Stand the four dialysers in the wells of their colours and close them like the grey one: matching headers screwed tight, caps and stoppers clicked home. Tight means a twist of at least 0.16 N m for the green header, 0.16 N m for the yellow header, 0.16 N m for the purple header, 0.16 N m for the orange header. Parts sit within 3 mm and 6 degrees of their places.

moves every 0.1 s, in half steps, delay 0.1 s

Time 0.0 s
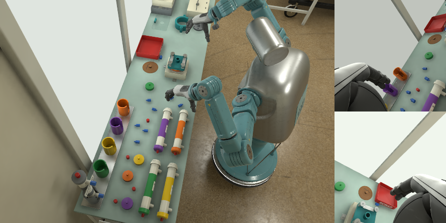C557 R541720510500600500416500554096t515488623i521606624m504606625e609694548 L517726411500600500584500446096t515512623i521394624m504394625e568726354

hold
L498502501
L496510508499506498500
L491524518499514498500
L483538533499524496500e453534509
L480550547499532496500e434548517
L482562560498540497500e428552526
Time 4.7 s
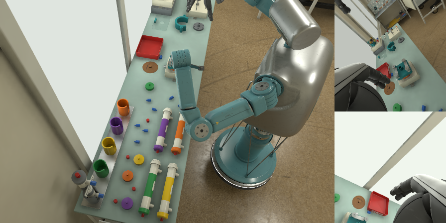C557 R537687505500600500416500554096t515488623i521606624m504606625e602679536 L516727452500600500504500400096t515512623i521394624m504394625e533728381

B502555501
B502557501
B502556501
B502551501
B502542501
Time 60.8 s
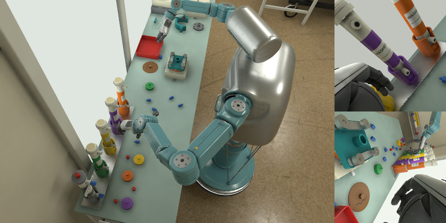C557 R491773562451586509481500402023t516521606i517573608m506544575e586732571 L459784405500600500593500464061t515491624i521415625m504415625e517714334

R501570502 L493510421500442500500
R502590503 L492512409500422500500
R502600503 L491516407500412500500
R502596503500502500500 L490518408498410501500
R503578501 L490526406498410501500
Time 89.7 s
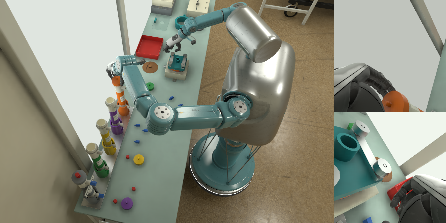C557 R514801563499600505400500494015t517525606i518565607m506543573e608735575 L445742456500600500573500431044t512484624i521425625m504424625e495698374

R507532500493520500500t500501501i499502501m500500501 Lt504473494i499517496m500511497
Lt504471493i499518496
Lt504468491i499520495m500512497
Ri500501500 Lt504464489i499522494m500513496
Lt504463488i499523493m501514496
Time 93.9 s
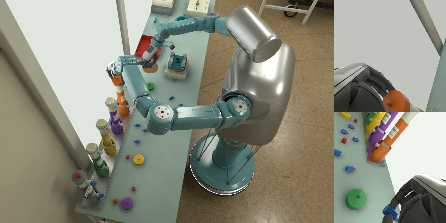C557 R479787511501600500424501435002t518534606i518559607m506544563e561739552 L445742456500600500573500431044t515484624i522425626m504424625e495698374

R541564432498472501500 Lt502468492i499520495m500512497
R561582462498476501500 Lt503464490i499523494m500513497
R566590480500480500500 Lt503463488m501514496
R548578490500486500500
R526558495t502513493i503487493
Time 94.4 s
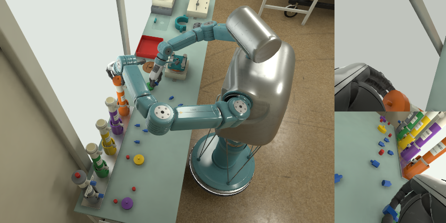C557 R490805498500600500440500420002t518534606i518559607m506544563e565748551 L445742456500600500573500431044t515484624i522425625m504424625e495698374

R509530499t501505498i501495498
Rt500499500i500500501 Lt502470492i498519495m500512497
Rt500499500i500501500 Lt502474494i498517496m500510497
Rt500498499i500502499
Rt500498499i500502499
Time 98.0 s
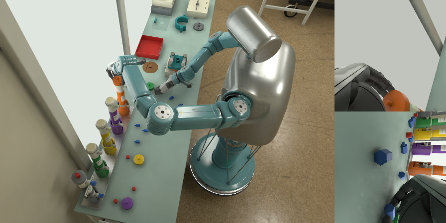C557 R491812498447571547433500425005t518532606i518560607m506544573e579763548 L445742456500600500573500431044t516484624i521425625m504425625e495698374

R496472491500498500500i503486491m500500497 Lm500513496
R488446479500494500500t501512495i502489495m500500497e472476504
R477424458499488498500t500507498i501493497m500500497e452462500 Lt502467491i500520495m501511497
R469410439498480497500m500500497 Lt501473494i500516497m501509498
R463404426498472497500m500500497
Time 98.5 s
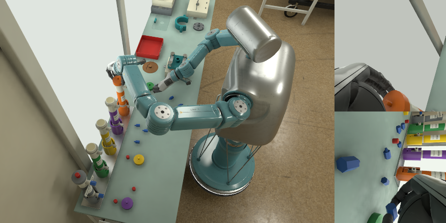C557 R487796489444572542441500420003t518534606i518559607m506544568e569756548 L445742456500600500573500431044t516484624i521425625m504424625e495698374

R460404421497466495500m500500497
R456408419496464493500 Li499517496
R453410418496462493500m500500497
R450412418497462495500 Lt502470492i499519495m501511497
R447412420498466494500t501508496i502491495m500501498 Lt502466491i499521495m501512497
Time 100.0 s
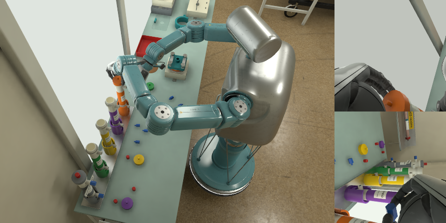C557 R458755452437578508488500401003t518534605i519559608m506546562e540724522 L445742456500600500573500431044t515484624i522425625m504424625e495698374

R485502503498510497500e494482492 Lt502468492i499520495m501511497
R481500503m500499500e494484487 Lt502465490i499522494m501512497
R482500505e498490489 Lt503463488i499523493m500513496
R488500503e498494494
hold
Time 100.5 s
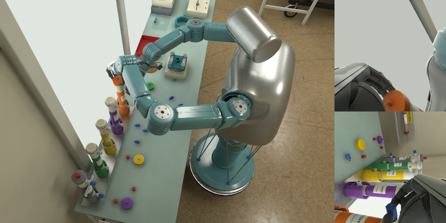C557 R454755453439579510483499401003t518534605i518559607m506545562e539720519 L445742456500600500573500431044t516483624i522425625m504424625e495698374

Lt502463489m501514496
Lt502464489i498523494
R498500501t500508496i502490494m500500501 Lt501472493i498518496m501511497
R492500503t500509496i502489494 Lt501474494i499517496m500510497
R484500506t501510496e498490489 Lt501473493i499518496
R478500507t501513494i503486492e496486486 Lt502469492i499520495m501512497
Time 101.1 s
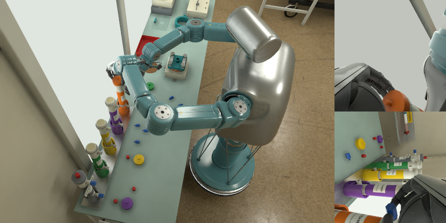C557 R453755453439579509484499401003t518534605i518559607m506545563e538719518 L445742456500600500573500431044t515483624i521424625m504423625e495698374

R475500509t501515492i503484490e496490483 Lt504467491i499524494m501515496
R473500513t501518491i504482488 Lt505466490i499526493m501517495
R474500515t501519490i504480486 Lm501519494
R478502514t501521488i504478485 Lt507468490i499528492
Ri504478486 Lt507468489i500527493m501518495
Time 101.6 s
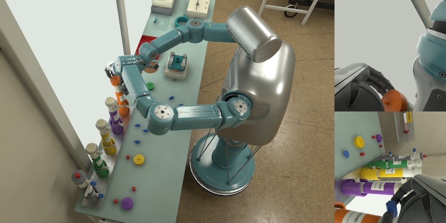C557 R450755453439579509484499401001t521536603i519559606m506545563e538718515 L444741456499600500573501431043t511479624i521422626m504419626e495698374

hold
hold
R481502515
R477502515
Re498494489
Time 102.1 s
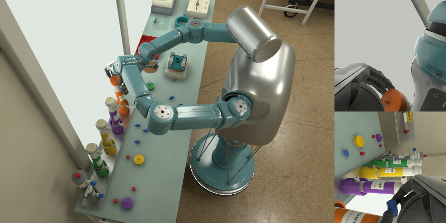C557 R449755453439579509484499401001t522537602i519559606m506545563e538718515 L444741456499600500573501432043t511477623i522421626m504418626e495698374

hold
hold
hold
R496502512t499518492i504479488 Lt504484497i499515498m500511498
R510502508t499517493i504480489 L513500501t500501500i500501500m500501500
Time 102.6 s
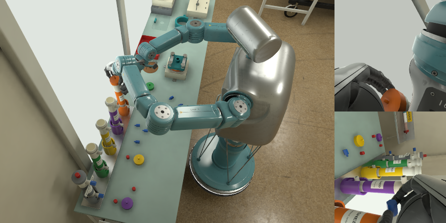C557 R449755453439579509485499401001t522537602i519559606m506545563e537717514 L444741456499600500573501432043t510477623i522420626m504417626e495698374

R519502504i504481489 Li500499500m500499500
R522502500t499513494i503485492 Lt500501500i500499500m500498500
R516500499t500505497i501494497 Lt499501500i500498500m500498500
R511500498t502500499i501500499 L497494499t498500499i500497500m500497500
Rt502499499i500501499 L497472499t500508500i499495500m500495500
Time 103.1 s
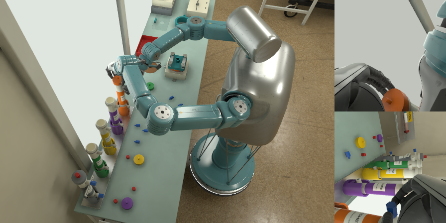C557 R453755454439578510483499401002t520535605i518560608m506545563e538717520 L445742456500600500573500431051t512483624i523418626m504415626e495698374

Rt501499500i500501499 L500450500t502509500i499497499m500498499e505474504
Rt500498499i500501499 L503444498500498500500t504508501i499500500m500501500
R504498499t499494500i499504499m500499502 L505452489500492500500i499501500m500502500
R523488495t497492502i499505500m500499505 L516468463499488498500m500502499
R550478488t497494502m500498507 L529482435500486500500t501500500m500501499
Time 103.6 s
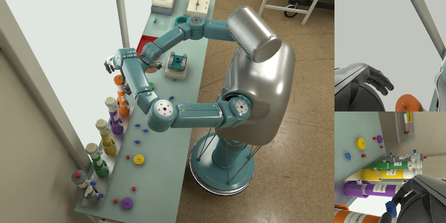C557 R454755453439579510483499401007t521532604i518563607m506545563e538717520 L446731455500600500574500433063t514492624i521415625m504413626e496693374

R580472483t497498501m500499507 L545492408500478500500
R597470479m500500506e515468545 L554498390499470498500e545500401
R589474482t499500500e513470534 L556502381499466498500
R568482486m500501503 L556506379499464498500
R535492491t500500501 L554512378499460498500
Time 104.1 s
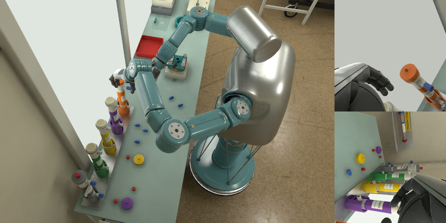C557 R474748449438578510483499401013t518527606i517567607m506543573e542710530 L458728430500600500588500452062t515492624i521415625m504414625e506693351

R509496496m500500501 L551518378499458498500
L543528376499456498500
L534536377499454498500
L525548378499452498500
L514558380499452498500
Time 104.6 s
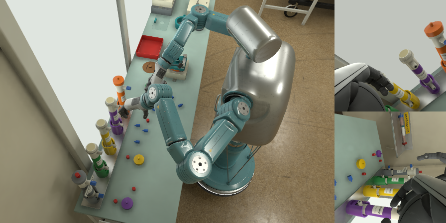C557 R478747448439579510483499401014t518527607i517567607m506544574e542709532 L470734397500600501599500489062t515492624i521415625m504414625e524705329

L502568384499454498500
L494574389498454497500
Re500500500 L486582396499454498500e548536482
L480586401498456501500
L473590405498460501500
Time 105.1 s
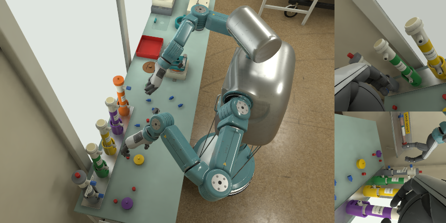C557 R478747448439579510483499401014t518527607i517567607m506544574e542709532 L470755364501600501593499537062t515492624i521415625m504414625e544718319

L473592408499460498500
L470594412500462500500
L470598414500466500500
L472600422498472501500
L476596432498478501500
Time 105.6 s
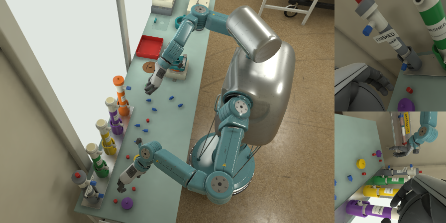C557 R478747448439579510483499401014t518527607i517567607m506544574e542709532 L463778341501600501577498564062t515492624i521415625m504414625e544718319

L483582453498484501500
L489562476501492502500
L494534492
hold
L498500501
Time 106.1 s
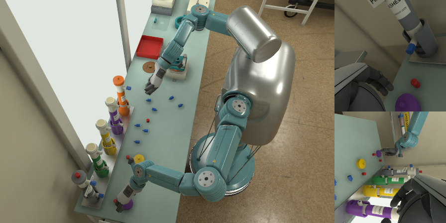C557 R478747448439579510483499401014t518527607i517567607m506544574e542709531 L460797330501600502568498573062t515492624i521415625m504414625e537717322

hold
L498504501
L494522499498498501500
L490540499496496501500
L490546499
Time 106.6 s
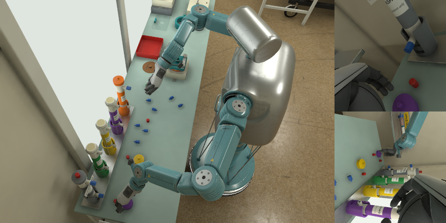C557 R479747448439579510483499401014t518527607i517567607m506544574e542709531 L459801330500600501567499574062t515492624i521415625m504414625e536717322

L494540499t500496500i500502500m500503500
L499524498t500494500i500505500m500505500
L500510500
Lt500495500i500505500m500505500
Lt500496500i500505500m500505500
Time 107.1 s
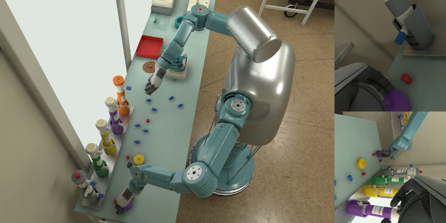C557 R478747448439579510483499401014t518527607i517567607m506544574e542709531 L458808330500600500567500574053t515487624i521420626m504419625e529717326

Lt500496500i500505500m500505500
Lt500501500i501500500m500505500
Lt500495500i500503500m500501500
Lt501485498i500508498m500502499
Lt502476495i499515497m500505498
Lt502476495i499515497m500507498
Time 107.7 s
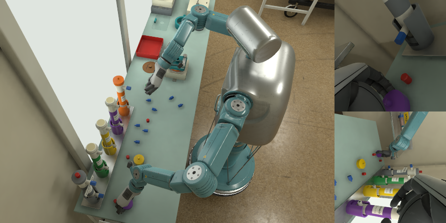C557 R478747448439579510483499401014t518527607i517567607m506544574e542709531 L458808330500600500567500574046t515484624i521423625m504423625e529717326

Lt502476495i499517497m500509498
hold
hold
L500498500
hold
hold
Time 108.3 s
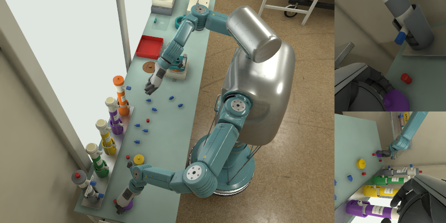C557 R478747448439579510483499401014t518527607i517567607m506544574e542709531 L458808330500600500567500574045t515483624i521424625m504423625e529717325

hold
L499474510
L499446524
L502422549500498500500
L502410575500496500500
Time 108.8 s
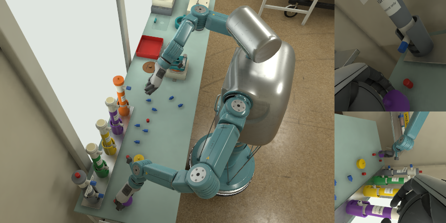C557 R478747448439579510483499401014t518527607i517567607m506544574e542709531 L458797336500600500566500575045t515483624i521424625m504423625e532716324

L501406593500496500500
L501408603500496500500
L501410607500494500500
L504412610500494500500
L503414613501494497500
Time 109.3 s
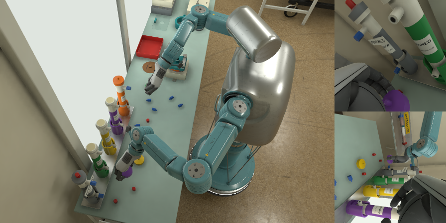C557 R478747448439579510483499401014t518527607i517567607m506544574e542709531 L458772363499600499563501578045t515483624i521424625m504423625e524712329

L503418613501494497500
L500418613500494500500
L499418614500494500500t501476495
Re500500500 L497418615501494497500e438444591
L494420614501494497500e452420601
